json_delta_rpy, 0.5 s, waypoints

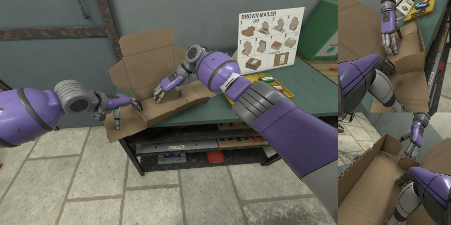R 608 -44 14, 14 6 -99, -27 96 2, 96, tips 15 -13 122, 21 105 124, 4 107 125, -13 107 122. L 500 133 26, -2 -7 -100, -78 62 -3, 96, tips 15 12 123, 21 -106 124, 4 -106 126, -13 -107 121. Base. Head -5 51. Camera 159 -6 460, 63 -5 -78, -8 -100 0

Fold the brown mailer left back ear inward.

{"right": {"position": {"x": -1.2, "y": -2.8, "z": -15.3}, "rotation": {"roll": -0.6, "pitch": 0.7, "yaw": 0.2}, "grip": 0.94, "thumb": {"thumb_x": -2.2, "thumb_y": 6.7, "thumb_z": 1.3}, "index": {"index_x": -0.1, "index_y": 4.3, "index_z": -1.8}, "middle": {"middle_x": 2.1, "middle_y": -10.7, "middle_z": 2.1}, "ring": {"ring_x": 0.0, "ring_y": -0.1, "ring_z": 0.0}}, "left": {"position": {"x": 29.8, "y": -53.9, "z": -5.3}, "rotation": {"roll": 2.5, "pitch": 0.8, "yaw": 0.8}, "thumb": {"thumb_x": 0.0, "thumb_y": 0.3, "thumb_z": 0.3}, "index": {"index_x": 0.4, "index_y": -0.4, "index_z": -0.1}, "middle": {"middle_x": 0.2, "middle_y": -0.5, "middle_z": -0.1}, "ring": {"ring_x": 0.2, "ring_y": 0.3, "ring_z": 0.8}}, "base": {"forward": 0.1, "left": 0.1, "turn_left": 0.0}}
